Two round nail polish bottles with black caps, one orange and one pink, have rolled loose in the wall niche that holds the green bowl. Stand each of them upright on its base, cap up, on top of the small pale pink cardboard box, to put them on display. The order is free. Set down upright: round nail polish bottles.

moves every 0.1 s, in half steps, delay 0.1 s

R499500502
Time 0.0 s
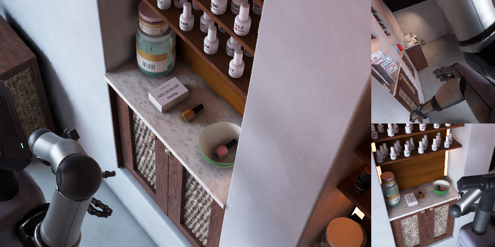C556 R462834426592539501497509400081t513490603i518589604m503590605r489590602e453772402

hold
Ri501500500r500491501
Rm501500500r500464495
Ri502500500m502500500r502446473
Rr502457456
Rr502481461
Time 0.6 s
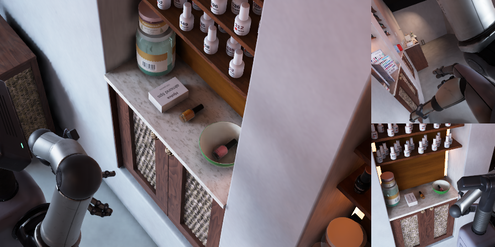C556 R462834426592539501497509400081t513490603i519589604m504590605r489553596e453772402

Rr501497479
hold
Rt500501500i500499500m500499500r500500497
R503506507506504499500t500509501i500488501m500491500
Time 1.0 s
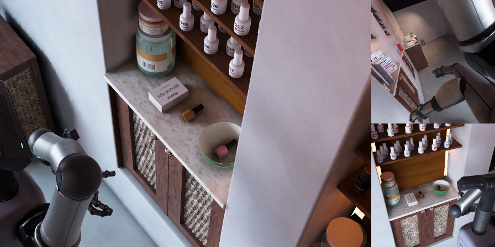C556 R462834426592539501497509400081t513489603i520589604m505590605r492533557e453772402

R509516519514512498500t500512501i500485501m500488500
R516526529525518496500t500515501i500487500m500488500
R520534537535524493500t500513500i500489500m500488500
R524538539539528491500t500512500i500495500m500488500
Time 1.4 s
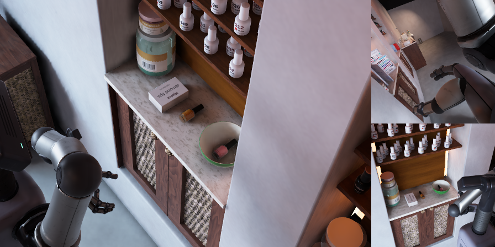C556 R463836428593538498492515401063t513501605i520574605m505578605r492534555e453773404

R525538540541530488500t500506500i500495500m500490500
R526536539542532486500t500505500i500496500m500495500
R526534536541532485500t500504500i500497500
R527530534541532485500t501517497i499492499m500493498r500500498
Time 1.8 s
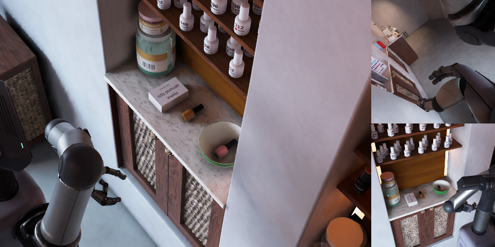C556 R467842433594533491479536409042t513512605i520567605m505566605r492534555e453774409

R527528532540530482500t500504499i500497499m500496499r500500499
R528526530540530482500t500497500i500501500m500501500r500500501
R527524527538532481500i501503501r500500501
R526520526538532481500
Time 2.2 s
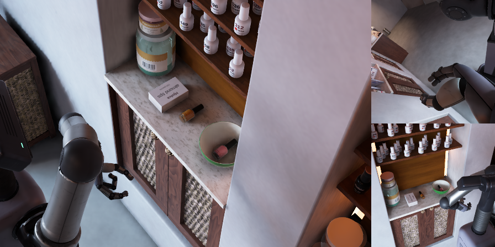C556 R471847438594527482469558425031t513519604i519563605m505562604r492534555e452775413

R524518525537532480500
R525518523537532480500
R525516523537534480500
R526514522537534480500
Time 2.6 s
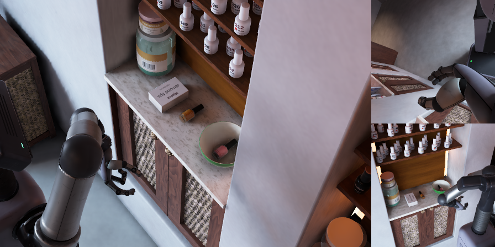C556 R476850442593522470464575445038t513514604i520565606m505565605r492534555e452776416

R525514520535534479500
R526512519535534479500
R525512520535534479500
R525510520534534477500
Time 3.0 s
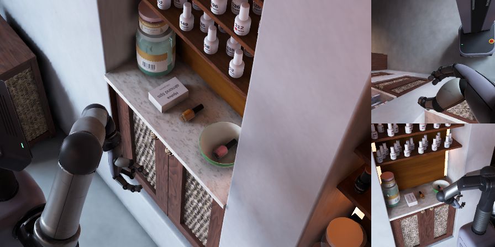C556 R480852444588519457465588468038t513514604i520565606m505565605r492534555e451776418

R523510519534536477500
R524508518534536477500
R524508518534536477500
R524508518532536479500
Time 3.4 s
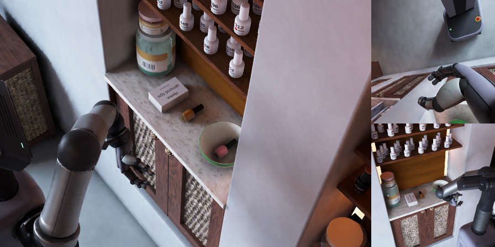C556 R484854447580518443472596491038t513514604i520565606m505565605r492534555e450777420

R524508518532536479500e504504508
R524506518532536479500
R524506518532536479500
R524506518532538479500
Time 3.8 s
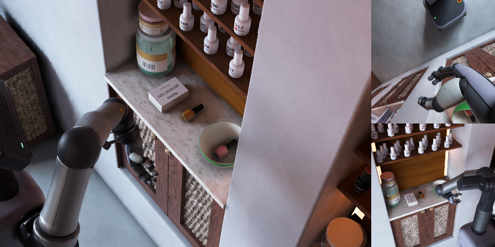C556 R487855449570520432484598513038t513514604i520565606m505565605r492534555e450778422

R524506518532538479500
R524504518532538479500
R524504518531538478500
R524504518530538479500
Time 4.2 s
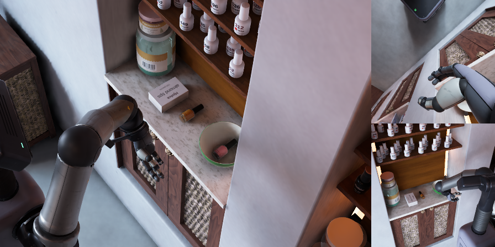C556 R491857452557526422500595532038t513514604i520565606m505565605r492534555e450778423

R524504518530538479500
R526504519530540479500
R526504519530540479500
R526504519530540479500e511508505
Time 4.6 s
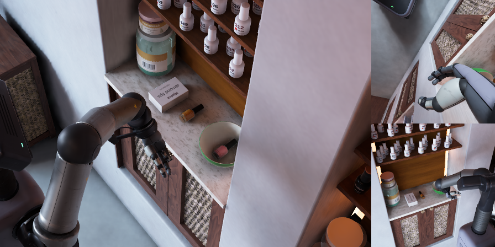C556 R495858454543534416519587545038t513514604i520565606m505565605r492534555e449779426

R526502519530540479500e521508498
R526502519530540479500e521508498
R526502519530540479500
R526502519530540479500
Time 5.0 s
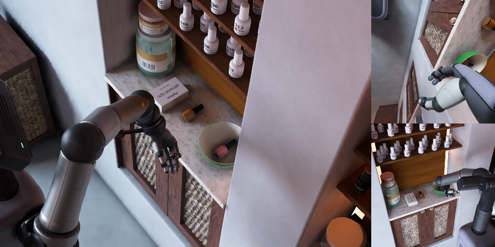C556 R499859457529544415539576552038t513514604i520565606m505565605r492534555e452781426

R526504519530540479500
R526504519528540481500
R526504519528540481500
R528502520528540481500
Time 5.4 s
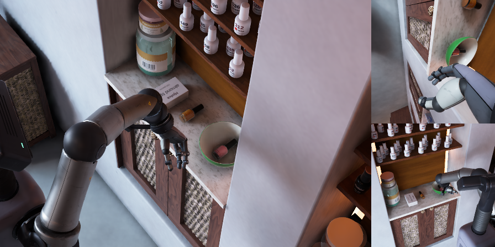C556 R502860460515555418559562552038t513514604i520565606m505565605r492534555e452782428

R526502519528542481500e515508506
R528502520528542481500e522510501
R528504520530542482500
R528502520530542482500
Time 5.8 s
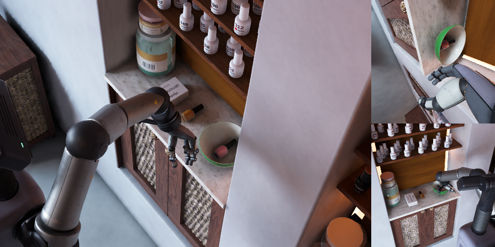C556 R506861464503566425576547545038t513514604i520565606m505565605r492534555e453784430

R526502519527542483500
R526502519527542483500
R528502520527542483500
R528504520527542483500
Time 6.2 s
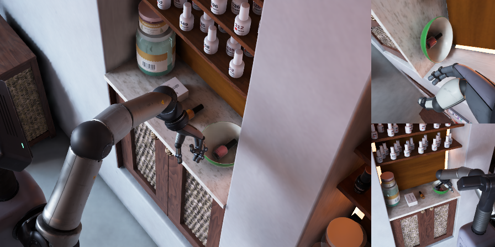C556 R511862467494577437589533532038t513514604i520565606m505565605r492534555e455786431

R528504520527544483500e517514507
R528504520527544483500e521514505
R528502520527544483500e521514505
R528504520527544483500
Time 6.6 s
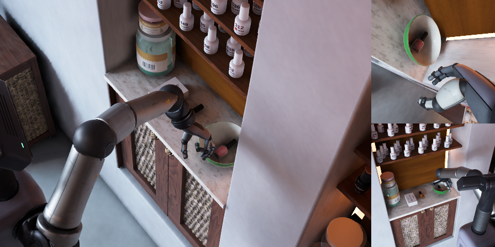C556 R515863471488587451597521514038t513514604i520565606m505565605r492534555e457788433

R528502520527544483500
R526504522527542483500
R526502522527542483500
R525504520526542484500e517518507
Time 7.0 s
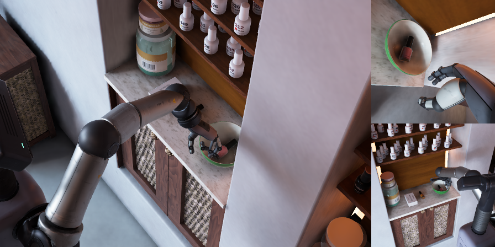C556 R520864475487594468599511493038t513514604i520565606m505565605r492534555e458790435

R525504520526544484500e520518507
R526504519526544484500e519518508
R526504519527544483500e509520514
R525504520527544483500e506522516
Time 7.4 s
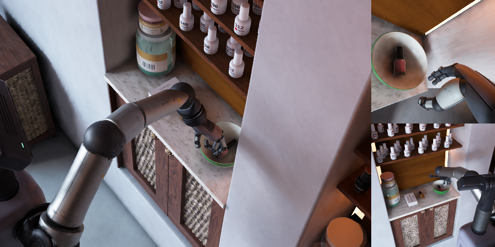C556 R524865479489598485595506470038t513514604i520565606m505565605r492534555e461793437

R524504522526544482500e512522511
R522504521524542483500e516522509
R520506520524540483500
R519506518523538485500
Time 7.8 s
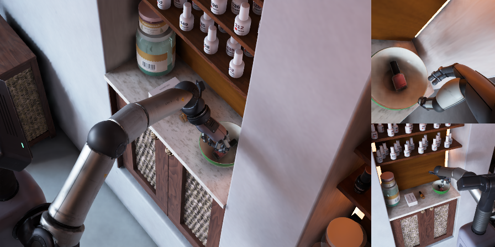C556 R529865483497600501586503449038t513514604i520565606m505565605r492534555e462797439

R514504518521534485500
R513502517518532486500
R511502515517528487500e511516505
R507502510511520491500e514512501
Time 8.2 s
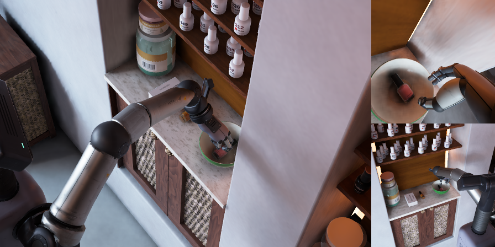C556 R532867486507599513575503433038t513514604i520565606m505565605r492534555e463800441

hold
R502500501
R500498500501502498500
hold
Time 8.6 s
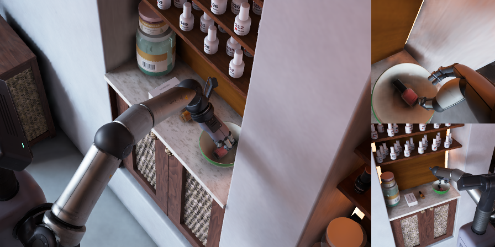C556 R534867487512598517569504427038t513514604i520565606m505565605r492534555e465802441

hold
R512520511506504495500
R527544524514508491500
R537566531517510487500
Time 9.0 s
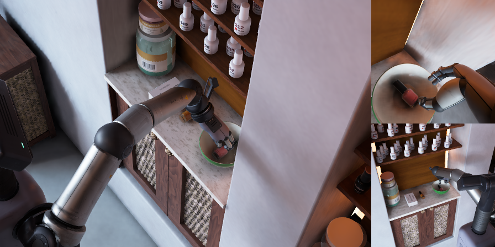C556 R534867488513598517568504427038t513514604i520565606m505565605r492534555e465802441

R538574532517510487500
R528572525511508491500
R519566518
R511556513
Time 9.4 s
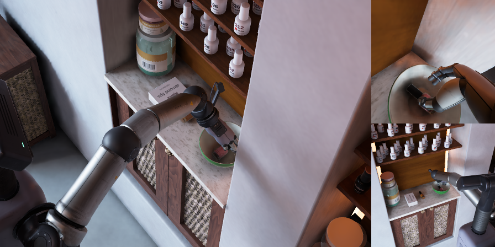C556 R540878493520595525564507424038t513514604i520565606m505565605r492534555e469812445

R504546508
R502530504501500498500
R499514502
hold
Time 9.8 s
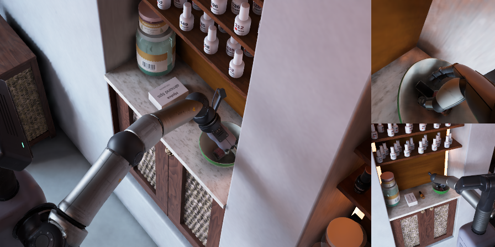C556 R542887495521594526564507423038t513514604i520565606m505565605r492534555e470820447

hold
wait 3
R496496499
hold
hold
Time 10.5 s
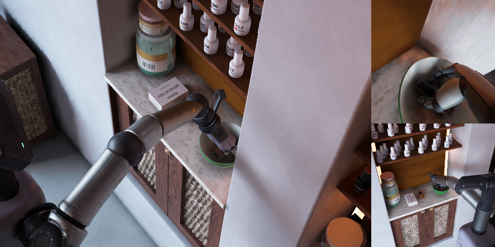C556 R542887495521594526564507423038t513514604i520565606m505565605r492534555e470820447

hold
hold
Rt500505500i500494499m500495500
hold
Rt500505500i500495500
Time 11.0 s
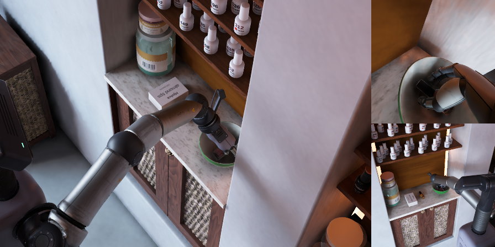C556 R542887495521594526564507423036t513515604i520564605m505564605r492534555e470820447

Rt500504500i500496500m500496500
Rt500503500i500496500m500496500
Rt500503500i500495500m500496500
Rt500503500i500496500m500496500
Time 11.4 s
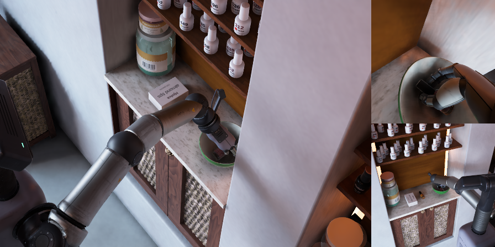C556 R542887495521594526564507423023t513521604i520556605m505558605r492534555e470820447

Rt500504500i500496500m500496500
Ri500496500m500496500
Rt499499500i500496500m500496500
Ri500499500m500496500
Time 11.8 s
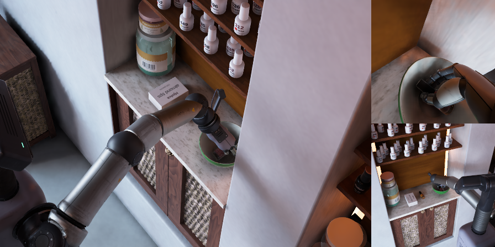C556 R542887495521594526564507423016t513524604i520552605m505553605r492534555e470820447

Ri500501500m500496500
Rm500495500
Rt500505499i499498499m500499499
Rt501512498i499494499m500497498r500500498
Rt502518495i498491497m500494496
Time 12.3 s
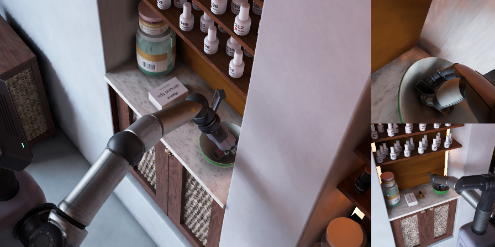C556 R542887495521594526564507423016t512522604i520552605m505550606r492534555e470820447

R497486498503498502500m500492496r500500497
R497466493505494506500t501516495i499491497m499491496
R496446495512490511500r500500498
R495434504518482516500r500500498
